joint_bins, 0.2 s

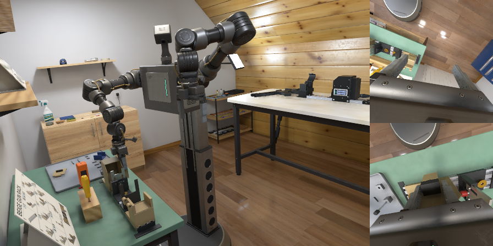R joints 90 -7 -119 93 -60 0 -161, 434 16 967, -2 0 -100, 17 98 0, 49. L joints -4 124 9 119 -75 31 127, 353 513 1282, 0 0 -100, 0 100 0, 110. Torso joints 894. Base. Camera 995 1217 1527, -62 -73 -27, -74 67 -9

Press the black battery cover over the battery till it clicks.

128 128 128 128 128 128 128 120 127 128 128 128 128 128 128 255 128 128 128 128
